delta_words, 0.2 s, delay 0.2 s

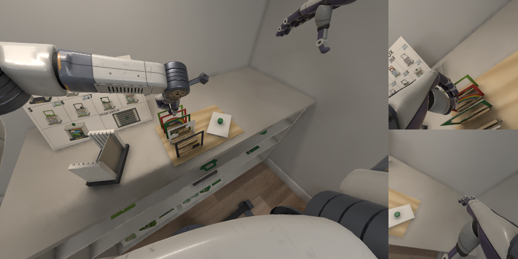R 311 124 452, 0 100 0, -26 0 97, 96, tips 15 -37 106, 21 130 107, 4 130 108, -12 131 104, -31 125 84. L -88 363 417, 0 100 0, 50 0 -87, 0, tips 16 -43 122, 22 -56 124, 5 -56 123, -10 -40 67, -21 -39 60. Base. Camera 470, 0 75 67, 100 0 0

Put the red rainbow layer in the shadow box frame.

R right 0t500500500i500499500m500500500r500500500l500500500 L up 19t501492497i499505498m499505497r500500500l500500500 B500500500
